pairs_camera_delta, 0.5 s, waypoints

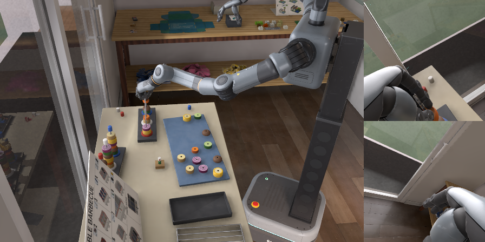R 265 -566 1975, 1 80 60, -89 -27 37, 96, tips 17 -13 122, 29 106 123, 6 107 125, -18 107 121. L -191 -129 1849, 0 62 79, 100 1 -1, 0, tips 18 -39 122, 24 -56 124, 6 -54 121, -13 -40 61. Base. Camera 1121, -1 -80 -60

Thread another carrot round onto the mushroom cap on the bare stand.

R: position x=-4 y=+1 z=+2 rotation rx=-0.1 ry=+0.1 rz=-0.2 | L: position x=+0 y=+30 z=+21 rotation rx=+0.0 ry=+0.4 rz=-0.6 grip=+9 thumb thumb_x=-1 thumb_y=+5 thumb_z=+1 index index_x=+0 index_y=-4 index_z=+1 middle middle_x=+0 middle_y=-5 middle_z=+3 ring ring_x=+0 ring_y=+0 ring_z=+3 | base forward=+0 left=+0 turn_left=+0.0
